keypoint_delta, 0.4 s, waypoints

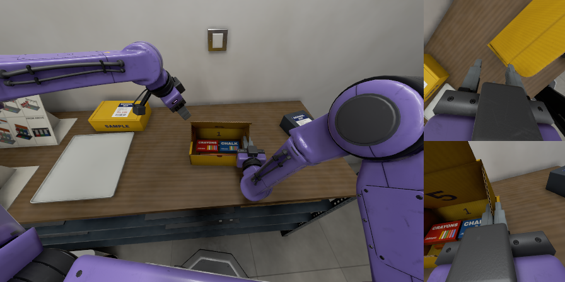R 139 476 411, 2 14 99, 100 1 -3, 6. L -102 337 430, 23 90 37, 58 18 -79, 50. Base. Head 7 49. Camera 580, 0 76 65, 100 0 0

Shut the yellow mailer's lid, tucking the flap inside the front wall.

R500501500506498500494498500 L561471531470515426499522471 B500500500
